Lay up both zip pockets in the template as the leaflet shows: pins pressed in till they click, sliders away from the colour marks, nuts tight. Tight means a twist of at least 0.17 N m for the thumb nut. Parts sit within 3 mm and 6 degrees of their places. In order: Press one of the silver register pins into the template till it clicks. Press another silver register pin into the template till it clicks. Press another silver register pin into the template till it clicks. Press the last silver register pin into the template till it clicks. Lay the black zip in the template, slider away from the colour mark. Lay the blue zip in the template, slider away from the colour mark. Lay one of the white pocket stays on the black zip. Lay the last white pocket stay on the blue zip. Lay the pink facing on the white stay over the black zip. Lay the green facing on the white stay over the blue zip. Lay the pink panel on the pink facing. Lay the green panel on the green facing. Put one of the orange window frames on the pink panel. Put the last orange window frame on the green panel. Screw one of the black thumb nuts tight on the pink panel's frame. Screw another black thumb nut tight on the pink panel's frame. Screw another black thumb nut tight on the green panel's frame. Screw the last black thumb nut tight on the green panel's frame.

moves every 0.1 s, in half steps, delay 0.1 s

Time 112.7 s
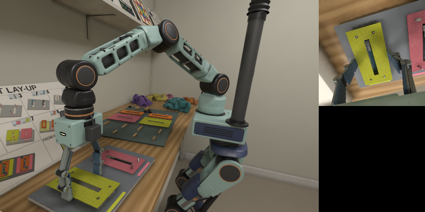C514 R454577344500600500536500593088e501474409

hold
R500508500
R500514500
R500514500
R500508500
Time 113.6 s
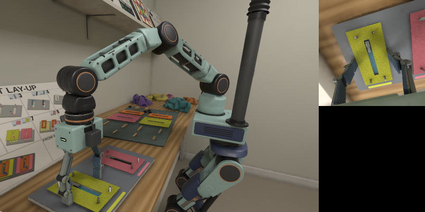C514 R454580344500600500536500593088e501475409

hold
hold
hold
R500486500
R499470504500500500540
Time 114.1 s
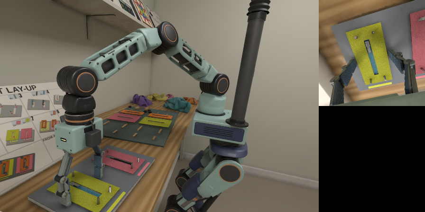C514 R454580344500600500536500593097e501475409

R500456525500500500540
R498452551500498500540
R495466580500496500534
R496488602
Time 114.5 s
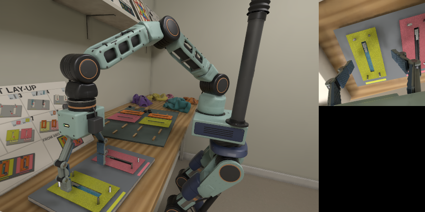C514 R454572350499600500536500593116e502468414

R497500611499498498500e505456577
R495500611500498500500e506462574
R495500609502498499500
R497500611502496499500
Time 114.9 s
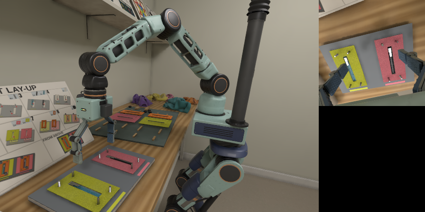C514 R453571373499600499534501594138e504457430

R497500611
R495498611501498497500
R495498611
R495500611502498499500
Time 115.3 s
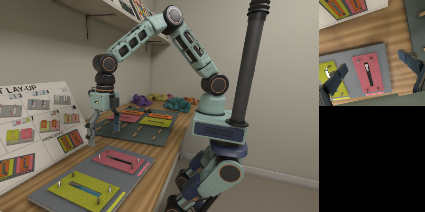C514 R452571398500600500532501595138e508451444

R496500613
R498500613500498500500
R496500613500496500500e515490558
R495500611e515494556
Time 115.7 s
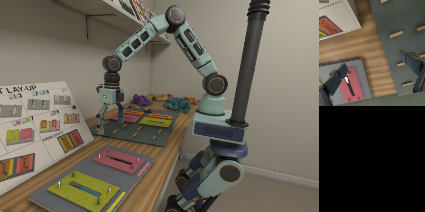C514 R451571423500600499530501595138e512447456

R495500611502498499500e515496550
R495500611502498499500e516498547
R498500613502498499500
R498502613502498499500
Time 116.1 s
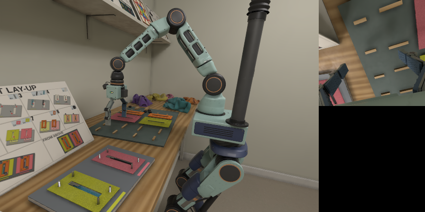C514 R450570447500600499528501596138e516446468

R495500611
R496500613502498499500
R498500613502496499500
R497500611
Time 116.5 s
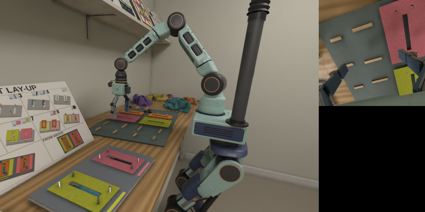C514 R450571472500600500526500597138e518447478

R496506613501498502500
R497512604e505524551
R499532572502498499500
R498546539
